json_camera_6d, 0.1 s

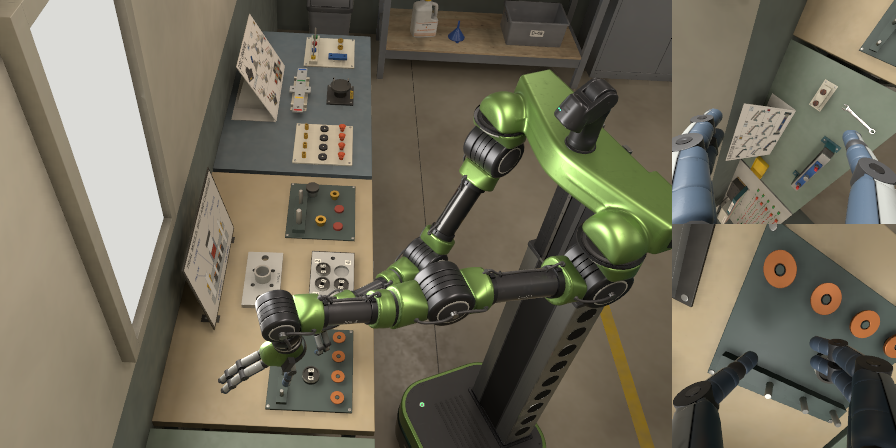R -66 348 1912, -3 68 73, 55 62 -56, 56, tips 0 -37 145, 12 36 147, -12 36 146. L -165 331 1337, -51 68 53, 79 12 60, 126, tips 0 75 145, 12 -74 147, -12 -74 147. Base. Camera 2561, 4 -68 -73
{"right": {"position": [-0.066, 0.348, 1.912], "rotation": [0.837, -0.380, 0.394, 0.546, 0.624, -0.559], "gripper": 0.056, "thumb": [0.000, -0.037, 0.145], "index": [0.012, 0.036, 0.147], "middle": [-0.012, 0.036, 0.146]}, "left": {"position": [-0.165, 0.331, 1.337], "rotation": [-0.344, -0.719, 0.604, 0.791, 0.125, 0.599], "gripper": 0.126, "thumb": [0.000, 0.075, 0.145], "index": [0.012, -0.074, 0.147], "middle": [-0.012, -0.074, 0.147]}, "base": [0.000, 0.000, 0.000]}

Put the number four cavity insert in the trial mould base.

{"right": {"position": [-0.072, 0.395, 1.875], "rotation": [0.837, -0.382, 0.393, 0.547, 0.623, -0.560], "gripper": 0.057, "thumb": [0.000, -0.038, 0.145], "index": [0.012, 0.036, 0.147], "middle": [-0.012, 0.037, 0.146]}, "left": {"position": [-0.165, 0.331, 1.337], "rotation": [-0.344, -0.718, 0.605, 0.792, 0.124, 0.598], "gripper": 0.126, "thumb": [0.000, 0.075, 0.145], "index": [0.012, -0.074, 0.147], "middle": [-0.012, -0.074, 0.147]}, "base": [0.000, 0.000, 0.000]}
